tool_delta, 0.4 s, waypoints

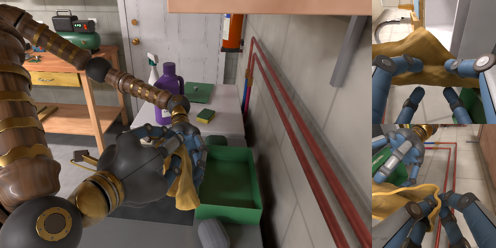R -29 301 406, 47 19 86, 68 -69 -22, 0, tips 0 -6 182, 15 5 180, 4 13 182, -11 2 182. L -1 460 474, 9 27 -96, -72 68 12, 56, tips 0 38 179, 38 0 179, 0 -38 179, -37 0 179. Base. Camera 610, 0 52 85, 100 0 0

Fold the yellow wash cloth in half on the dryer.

R501501499500500500500t500533478i460495469m496455465r544499464 L507497525500500500499t500500500i500500500m500500500r500500500 B500500500
